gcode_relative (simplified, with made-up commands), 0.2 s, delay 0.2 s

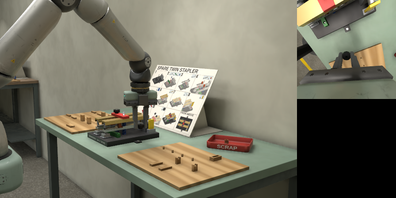R 551 -55 87, 0 0 -100, 95 -32 0, 24. Base. Camera -118 -1070 373, 56 81 -16, 82 -57 0

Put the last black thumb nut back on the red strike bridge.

G91 G1 X1.8 Y27.3 Z11.5 A-0.1 B0.0 C20.7 S0.0
